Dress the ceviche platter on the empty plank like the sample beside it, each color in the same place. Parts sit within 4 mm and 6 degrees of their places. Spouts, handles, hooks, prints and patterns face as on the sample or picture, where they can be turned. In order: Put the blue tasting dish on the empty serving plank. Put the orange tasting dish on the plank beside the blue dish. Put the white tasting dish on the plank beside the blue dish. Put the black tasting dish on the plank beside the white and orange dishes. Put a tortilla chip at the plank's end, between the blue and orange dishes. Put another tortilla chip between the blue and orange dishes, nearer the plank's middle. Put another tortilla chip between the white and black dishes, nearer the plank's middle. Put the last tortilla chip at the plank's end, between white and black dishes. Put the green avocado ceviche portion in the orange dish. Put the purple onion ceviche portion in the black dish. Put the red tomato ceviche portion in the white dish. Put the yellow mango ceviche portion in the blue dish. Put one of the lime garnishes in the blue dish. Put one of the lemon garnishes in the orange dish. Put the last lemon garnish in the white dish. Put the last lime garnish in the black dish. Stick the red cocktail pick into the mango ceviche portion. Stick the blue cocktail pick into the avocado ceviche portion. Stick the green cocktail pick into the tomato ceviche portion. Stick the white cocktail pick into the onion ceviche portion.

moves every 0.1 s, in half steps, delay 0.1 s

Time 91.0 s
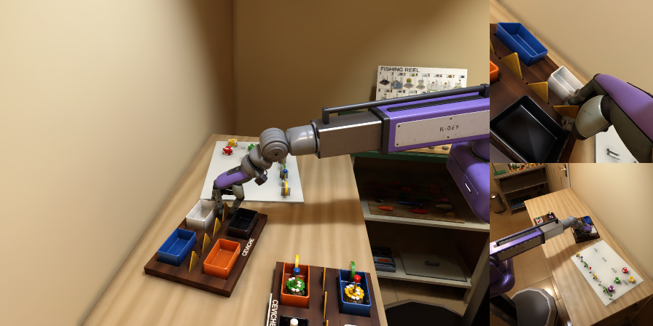C527 R487637450496600500402496519012t515535622i524562623m507561623r492531577l482532569e542584450

hold
hold
hold
hold
R503500501
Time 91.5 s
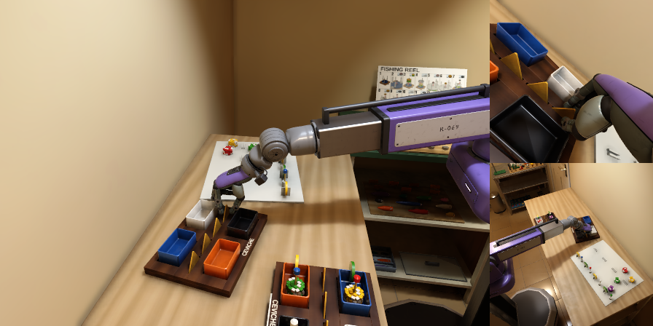C527 R487637450496600500402496519012t515534622i524561622m507561623r491532578l481532570e542584450

hold
hold
R501498502
hold
hold
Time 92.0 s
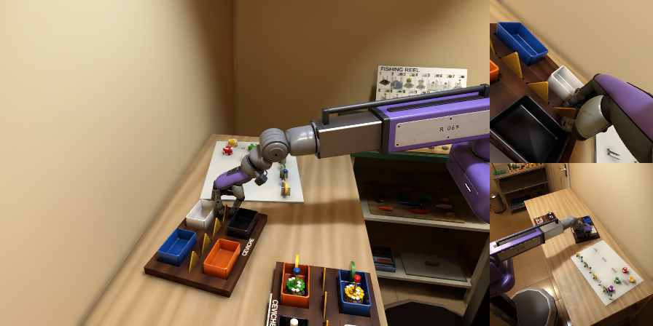C527 R487637450497600500402497519012t515534622i524561622m507561623r491532578l481532570e542585450

hold
hold
R503490501
R503478501
R503460501
R502446506500502500500
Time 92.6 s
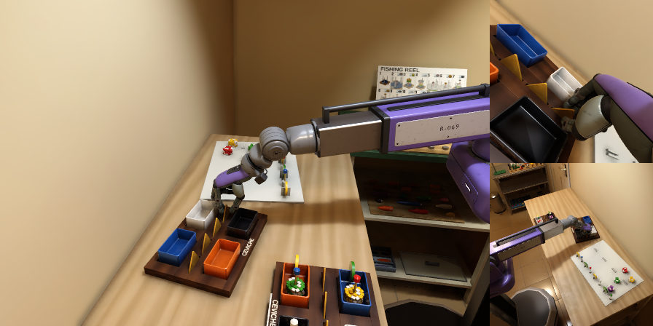C527 R487635450496600500402496519012t515534622i524561622m507561623r491532578l481532570e542583450

R504438520499514498500
R509444535499526498500
R510460550499532498500
R512480558499532498500
R512498560498530496500
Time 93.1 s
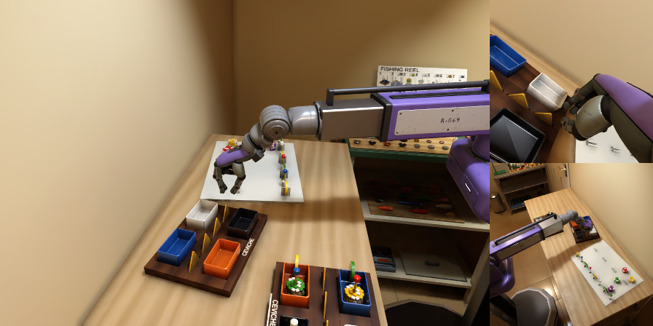C527 R489623456498600500406498534012t515534622i524561622m507561623r491532578l481532570e542572451

R513508555498528496500
R508514538501518497500
R503516518502508499500
R502510506
hold
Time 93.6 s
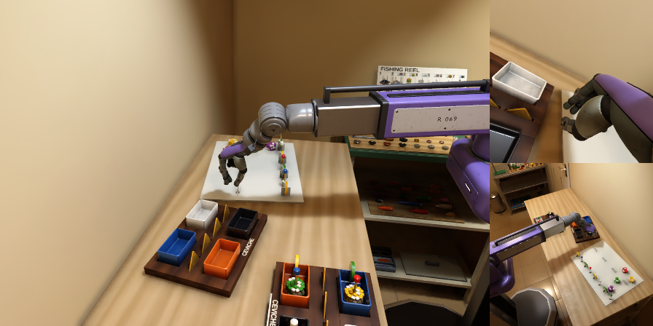C527 R491625467500600500414500552012t515534622i524561622m507561623r491532578l481532570e542574456

hold
hold
Rt500495501i500507501m499497498
Rt500482503i498521501m499490493
Rt500467502i496532499m499480479
Rt500465499i493534495m500480471
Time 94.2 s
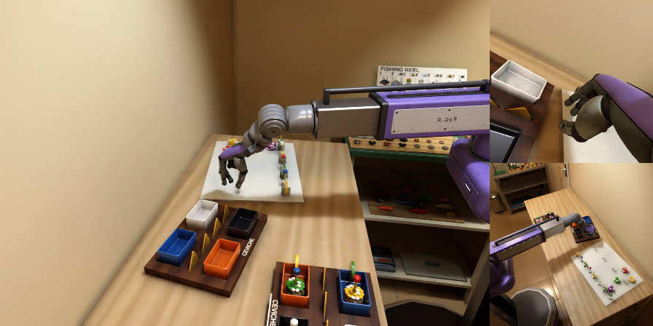C527 R491625467500600500414500552032t515518625i522580624m505550615r491532578l481532570e542574456

Rt501474498i494523495m501486472
Rt500485497
Ri498504499
hold
R503498503500502500500
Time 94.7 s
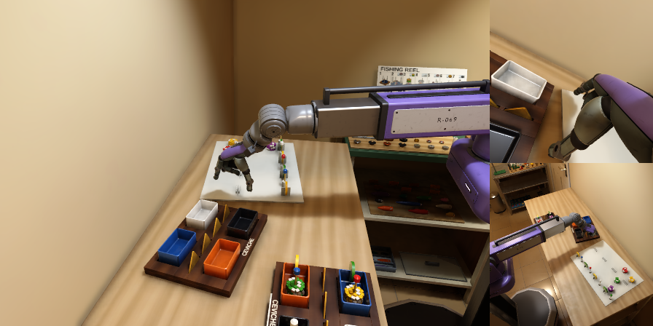C527 R491625467500600500414500552064t515491622i516604619m506537587r491532578l481532570e542574456

R505498513500504500500
R506498525500508500500t501502500i500498501
R510498550500518500500t500506500i499495501
R515498570500528500500t500509500i499493502
R518498584500534500500t500510500i500491502
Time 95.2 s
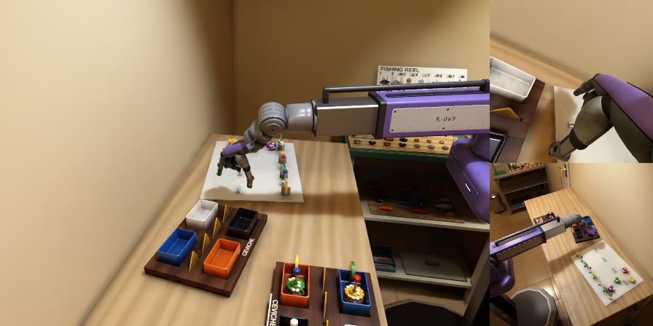C527 R492625474500600500420500559059t515494622i515600619m506537587r491532578l481532570e542574459

R519498590500538500500t500511500i500494502
R519498590500540500500t500511500i500493502
R518498588500540500500t500511500i500494501
R518498584502540499500t500508500i500492501
R517498580502540499500t500506500i500491501
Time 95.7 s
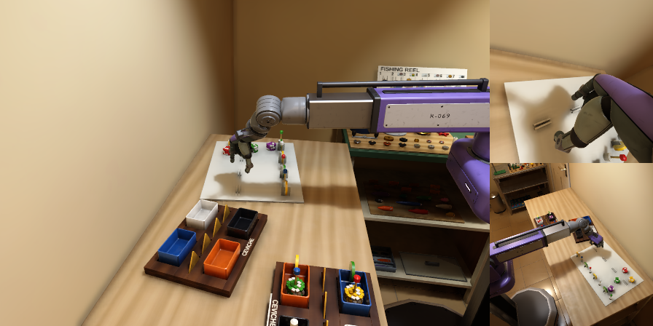C527 R496626497500600499444501583037t515511622i515589622m506536587r491532578l481532570e540574472

R516498578502540499500t500504500i500491501
R516498578500540500500t500497500
R516498578500540500500i500493500m500499497r500499497l501500498
R516498578502540499500i500499500m500500499r501500500l501500501
R516498578502538499500t500502500m500500501
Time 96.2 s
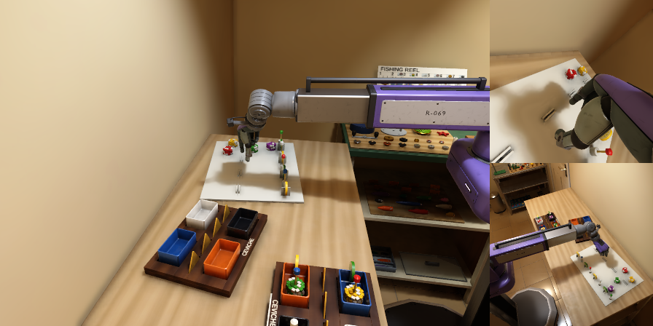C527 R500625517500600499477501597030t515511622i515577623m506536586r491531577l482532569e536574485

R518498577502540499500t500504500r500500501
R518498579500540500500t500505500m500500501
R517500582500540500500t500503500m500500499r500500499l500501500
R516502583500540500500t500503500i500498500m500499496r500499496l501500498
R516504584502540499500t500501500i500501500m499500500r500500499l500501500
